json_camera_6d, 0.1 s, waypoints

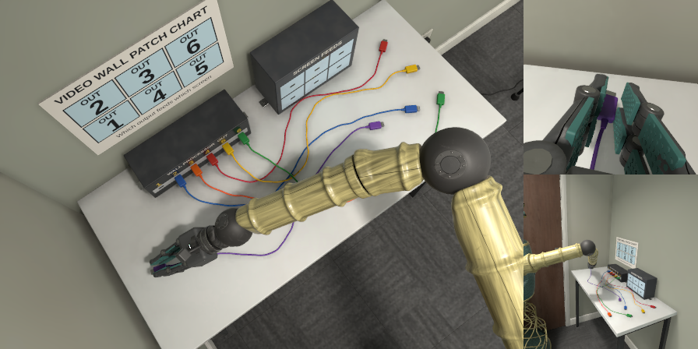R -242 225 1121, -78 46 42, -35 -88 32, 19. Base. Camera 1185, -8 -32 -94
{"arm": {"position": [-0.242, 0.225, 1.121], "rotation": [-0.520, -0.101, -0.848, -0.349, -0.881, 0.319], "gripper": 0.019}, "base": [0.000, 0.000, 0.000]}

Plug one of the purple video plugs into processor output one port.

{"arm": {"position": [-0.239, 0.190, 1.128], "rotation": [-0.552, -0.240, -0.798, -0.049, -0.946, 0.319], "gripper": 0.000}, "base": [-0.001, 0.000, 0.000]}
